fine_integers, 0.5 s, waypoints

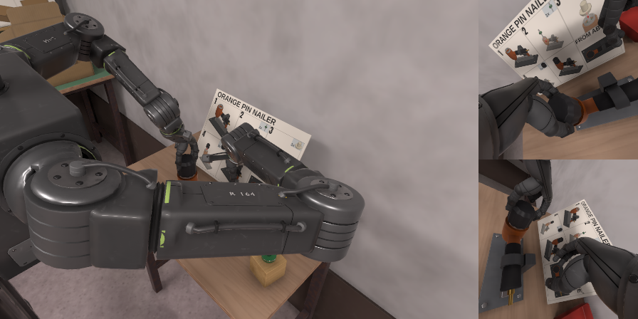R 482 -28 217, 0 0 -100, 64 77 0, 31, tips 13 18 104, 20 62 106, 5 61 105, -8 34 56, -18 33 50. L 432 122 195, -25 -9 -96, -92 -27 27, 53, tips 14 -8 105, 20 -74 105, 5 -74 105, -9 -36 47, -18 -35 43. Base. Camera 32 -501 795, 55 55 -63, 71 -70 1
48187,-2773,21653,10606,29560,55,3148,1285,1754,10445,2027,6180,10562,518,6144,10505,-828,3376,5558,-1820,3279,5021,43192,12214,19550,23335,-17411,-2214,5338,1374,-804,10467,2045,-7439,10546,505,-7366,10526,-892,-3569,4675,-1848,-3505,4294,0,0,0

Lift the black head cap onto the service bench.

48171,-2846,21657,10750,29548,-111,3181,1298,1729,10447,1963,6201,10563,519,6258,10540,-807,3380,5529,-1784,3251,4988,43196,12207,19964,28415,-5078,-669,3838,1505,-2956,10156,1888,-6136,10448,476,-5886,10318,-813,-3496,4706,-1785,-3413,4313,41,-33,2
